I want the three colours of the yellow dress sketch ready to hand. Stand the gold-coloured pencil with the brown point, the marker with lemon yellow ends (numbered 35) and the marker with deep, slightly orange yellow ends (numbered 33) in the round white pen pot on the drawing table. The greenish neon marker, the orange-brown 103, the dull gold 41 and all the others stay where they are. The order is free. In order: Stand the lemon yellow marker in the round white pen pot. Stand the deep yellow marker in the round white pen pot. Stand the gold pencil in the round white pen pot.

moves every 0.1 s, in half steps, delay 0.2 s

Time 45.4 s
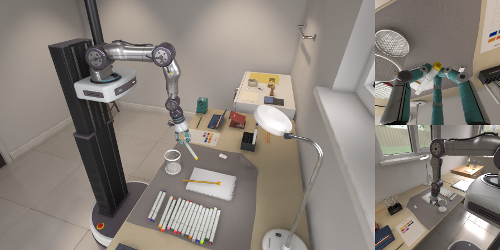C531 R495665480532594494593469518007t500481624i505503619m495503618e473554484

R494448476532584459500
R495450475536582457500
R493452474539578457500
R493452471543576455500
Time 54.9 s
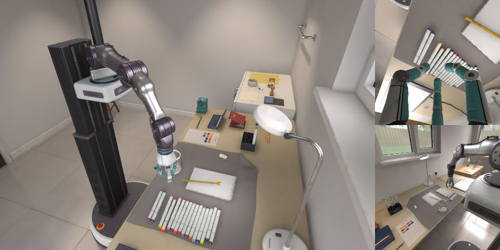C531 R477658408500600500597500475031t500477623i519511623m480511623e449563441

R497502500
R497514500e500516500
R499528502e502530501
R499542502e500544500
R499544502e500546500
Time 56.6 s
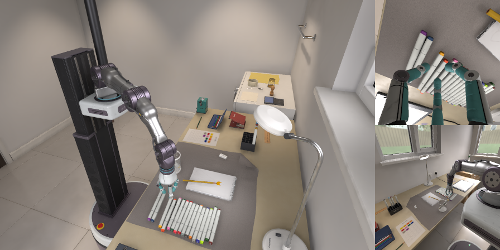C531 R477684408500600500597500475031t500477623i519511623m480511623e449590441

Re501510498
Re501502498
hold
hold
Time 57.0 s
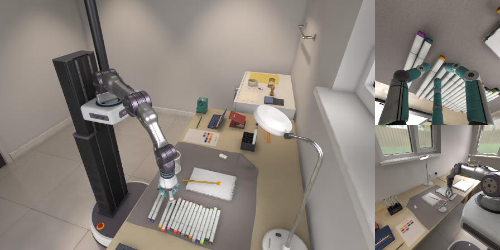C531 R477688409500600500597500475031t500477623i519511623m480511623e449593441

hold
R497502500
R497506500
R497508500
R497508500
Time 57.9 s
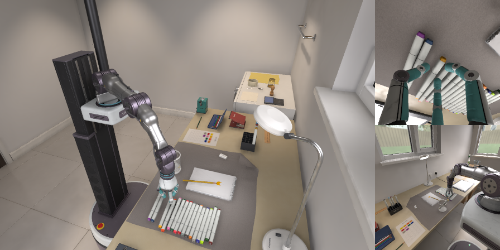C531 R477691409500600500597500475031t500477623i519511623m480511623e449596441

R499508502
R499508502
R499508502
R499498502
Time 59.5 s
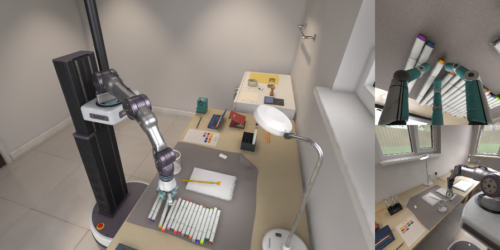C531 R476692409500600500597500475031t500477623i519511623m480511623e449597441

R503494500
hold
hold
hold
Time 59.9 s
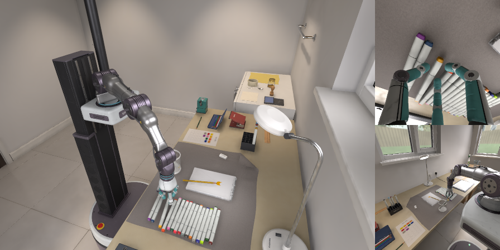C531 R476692409500600500597500475031t500477623i519511623m480511623e449596441

R497500500500498500500
R496502502500494500500
R496504502500492500500
R494504500500490500500
R494506500
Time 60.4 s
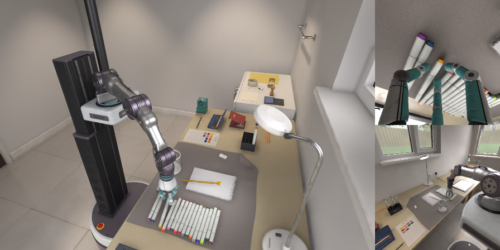C531 R476692409500600500598500478031t500477623i519511623m480511623e449597441

R496508502
R499508502
R500508500
R500506500
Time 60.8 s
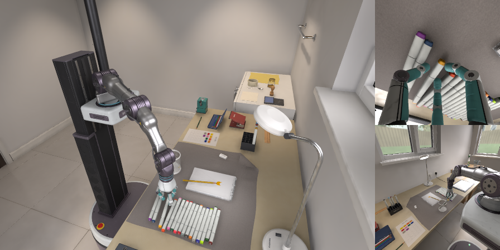C531 R476694409500600500598500481031t500477623i519511623m480511623e448598441

hold
hold
Rt500505500i496498500m506497500
R497500500m508495500
Rt500505500m504498500
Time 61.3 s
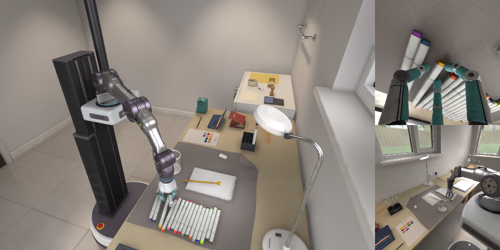C531 R476695409500600500598500481031t500477623i519511623m480511623e448599441

Rt500505500i496498500m505497500
Rt500501500i496498500
Rt500499500i496498500m501500500
Rt500505498i496498498m505497497
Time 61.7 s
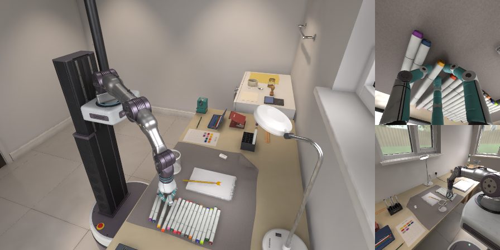C531 R476695409500600500598500481021t500483624i515509623m486508624e448599441

Rt500511496i491495495m511494494
Rt500516493i486492491m516491490
Ri486492491m516491490
Rt500516492i489494493m513493492
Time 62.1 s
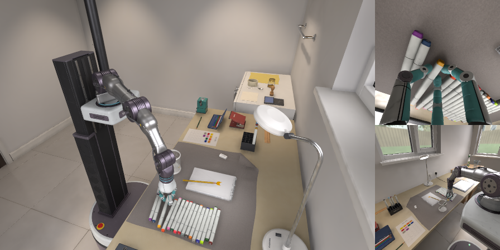C531 R476695409500600500598500481015t500483623i511507622m489507622e448599441

Rt500516492i492495495m510494494
Ri492495495
Ri492494495m510493494
hold
R499498502i493494495m509493494
R499490502i493494495m509493494e500492500
R499476502i493494495m509493494e500478500
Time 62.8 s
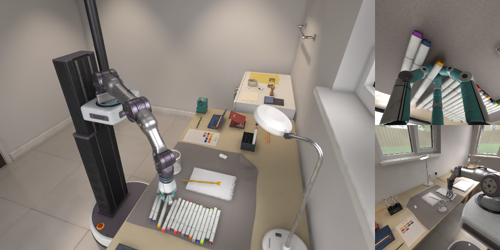C531 R476695409500600500598500481012t500483624i509505620m491505621e448599441

R497462500t500517492i493494496m509493495e500464500
R497450500i493493496m509492495e500452500
R500440500t500517491i494493495m509492494e501442498
R500442500i494493495m508492494e501442498
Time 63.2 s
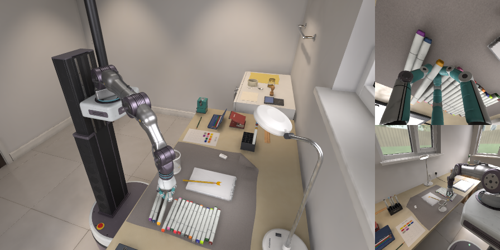C531 R476686409500600500598500481012t500483624i509505621m491505621e448592441

R499454502i494493495m508492494e500454500
R497458500i494493496m508492494e500458500
R497458500i495492496m508491494e500460500
R497456500i495492496m508491494e500458500
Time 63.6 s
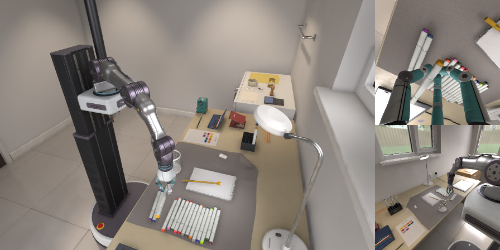C531 R476677409500600500598500481012t500483623i509505620m491505621e449581441

R499454502i495492496m508491494e500456500
R499456502i495492496m507491494e500460500
R499468502i495492496m507491494e499472502
R497484500t500518491i496492496m507491494
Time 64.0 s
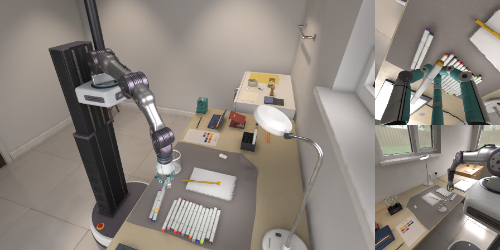C531 R476666409500600500598500481012t500483623i509505620m491505621e448571441

Ri496492497m507491495
Ri496492497m507491495
R500496500i496492497m506491495
Ri496491496m506491494
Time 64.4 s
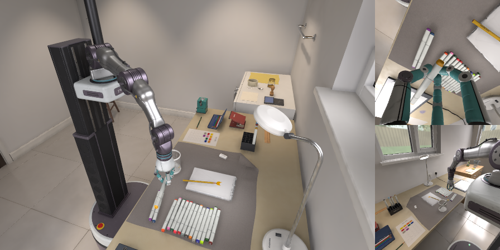C531 R476665409500600500598500481012t500483623i509505621m491505621e448570441

Rt500518490i496491496m506491494
Ri497491496m506491495
Ri497491496m506490495
Ri497491497m506490496
Ri497491497m506490495
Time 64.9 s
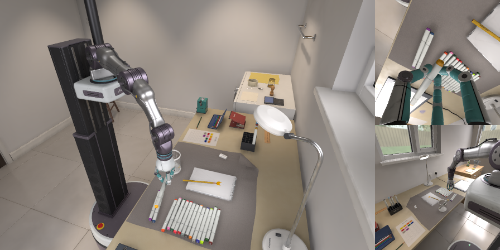C531 R476665409500600500598500481012t500483623i509505620m491505621e448570441

R499484502i498491497m505490495
R500466506i497491497m505490495
R504450511497506497500i498491497m505490495
R509440518494516495500i498491497m505490495
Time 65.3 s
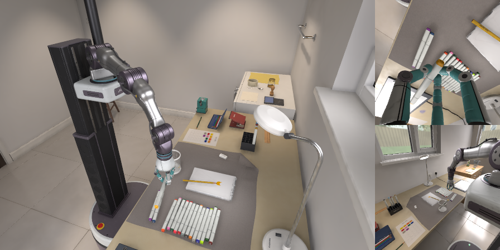C531 R476662409500600500598500481012t500483623i509505621m491505621e449566441

R510446522489532488500i498491497m505490495
R509458523485548480500i498491497m505490496
R508466525485558474500i498491497m505490496
R508470525488558471500i498491497m505490496
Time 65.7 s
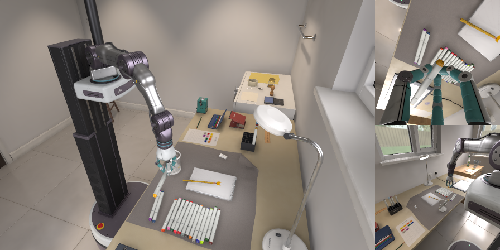C531 R478651413508599491591489460012t500483623i509505621m491505621e450549444

R509474526490558468500i498491497m505489495
R510476529493556465500i498491497m505489495
R510476532495556462500i498491497m505489495
R510478532499554457500i498491497m504489495
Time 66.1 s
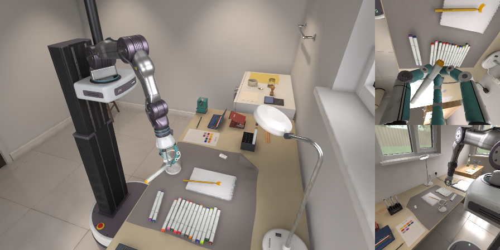C531 R480646418521595478566469431012t500483623i509505621m491505621e451539447

R510480532500552456500i498491497m504489495
R511482533505550454500i498491497m504489495
R511482533507548451500i498491497m504489495
R511484533511544449500i498491497m505489496
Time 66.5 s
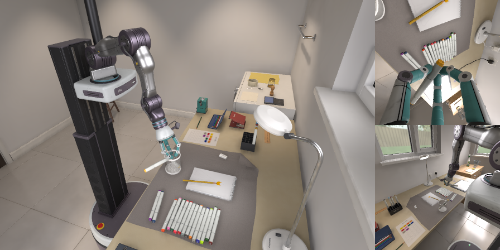C531 R483642424538586465523455414012t500483623i509505621m491505621e454537451

R510484535514542449500i498491497m505489496
R507486535517540446500i498491497m505489496
R507488535518536445500i498491497m505489495
R508488538519530446500i498491497m505489495
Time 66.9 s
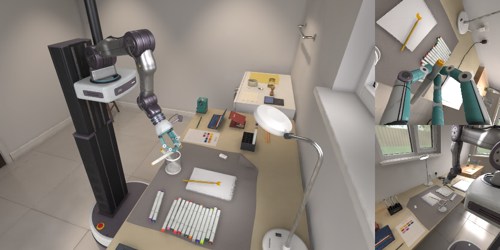C531 R485638431554572457478463410012t500483623i509505621m491505622e457541454

R508488538511518452500i498491497m505489495
R506490539499504457500i498491497m504489495
R506490555493492465500i498491497m504489495
R509488576491482474500i498491497m504489495
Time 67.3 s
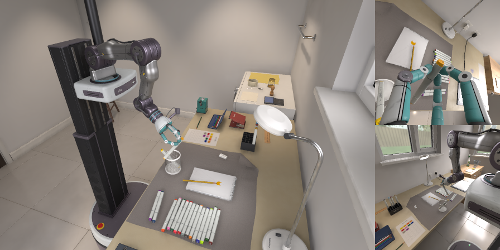C531 R488635438569554452452485413012t500483623i509505621m491505622e462552457

R508494590492476485500i498491497m505489495
R504506595495474493500i498491497m505489495
R502518575500478497500i498491497m505489495
R501526545500486500500i498491497m504489495
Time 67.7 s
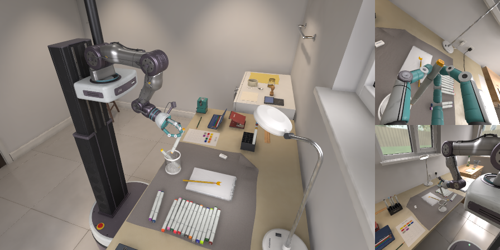C531 R490633457584539462464487408012t500483623i509505621m491505621e468562467

R499522520i498491497m504489495
Ri498491497m504489496
Ri498491497m505489496
Ri498491497m505489496
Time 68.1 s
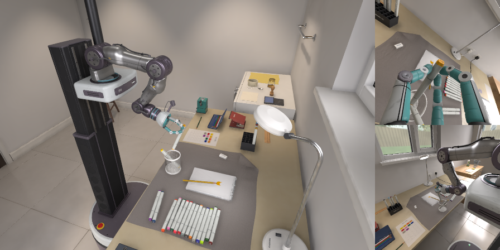C531 R490638464586539467470487406012t500483623i509505621m491505621e470568471

Ri498491497m505489495
Ri498491497m505489495
R498500499i498491497m505489495
R496508499500500497500i498491497m504489495
R491520498i498491497m504489495
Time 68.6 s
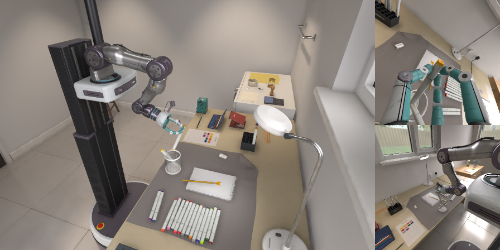C531 R490638464586539467470487406012t500483623i509505621m491505621e470568471

R486536498498502496500i498491497m504489495
R482550500498502493500i498491497m504489496
R479556500498502493500i498491497m505489496
R479554500498502493500i498491497m505489496
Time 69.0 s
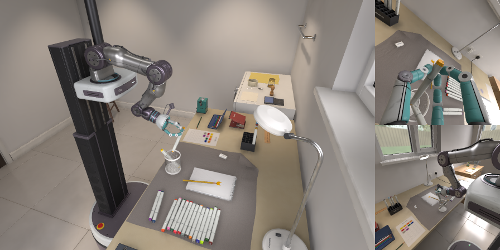C531 R488643464587537466469487406012t500483623i509505621m491505621e468578471

R482548500497502495500i498491497m505489495
R486538501498500496500i498491497m505489495
R489530501500500497500i498491497m505489495
R492522501500500497500i498491497m504489495
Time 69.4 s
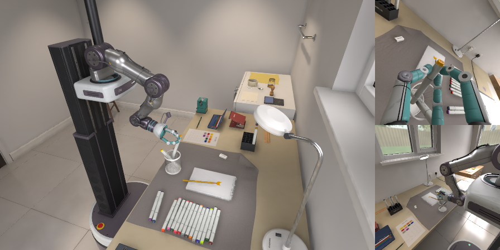C531 R485654464588532464467486407012t500483623i509505621m491505621e464590472

R496512499i498491497m504489495
Ri498491497m504489495
Ri498491497m504489496
Ri498491497m504489496
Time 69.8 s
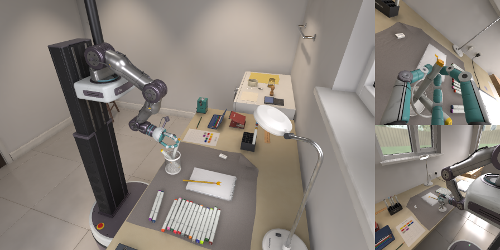C531 R484658464588530464467487407012t500483623i509505621m491505621e462594473

Ri498491497m504489496
Ri498491497m505489495
Ri498491497m505489495
R497500497i498491497m505489495
Ri498491497m505489496
Ri498491497m505489496
R500498497500500500500i498491497m505489496
Ri498491497m505489495
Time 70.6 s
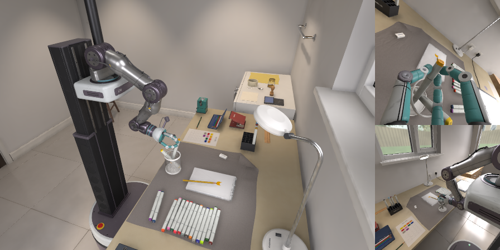C531 R484658464588530464467487407012t500483623i509505621m491505622e462594473

R498500499i498491497m505489495
R497502497i498491497m505489495
R497504497i498491497m504489495
R497508497i498491497m504489495
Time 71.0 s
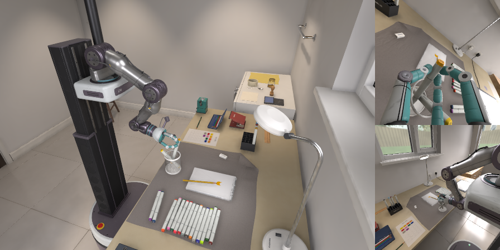C531 R484658464588530464467487407012t500483623i509505621m491505622e462594473

R497510500500500497500i498491497m504489495
R497510500i498491497m504489495
R497508500i498491497m504489496
R496508499i498491497m504489496
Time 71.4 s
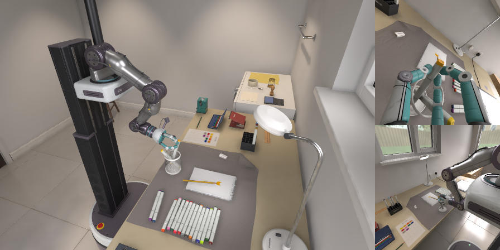C531 R484660464589529464466487407012t500483623i509505621m491505621e461596473

R497508497i498491497m504489496
R498510499498500499500i498491497m505489495
R498510499i498491497m505489495
R497508500i498491497m505489496
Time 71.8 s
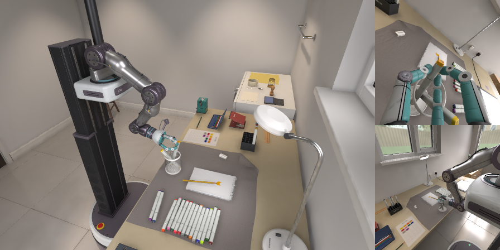C531 R483662464589529464466487407012t500483623i509505621m491505621e460598474

R496508499501500498500i498491497m504489496
R497508500i498491497m504489496
R498504499i498491497m505489495
Ri498491497m505489495
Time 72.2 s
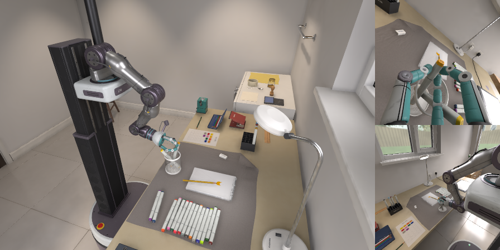C531 R483664464589528464466487407012t500483623i509505621m491505621e459600474

Ri497491497m505489495
Ri497491497m504489495
Rt500510496i498496499m503495498
Rt500501500i500499500m500499500
Rt500498500i502501500m498501500
Rt500497500i503502500m497502500
Rt500498499
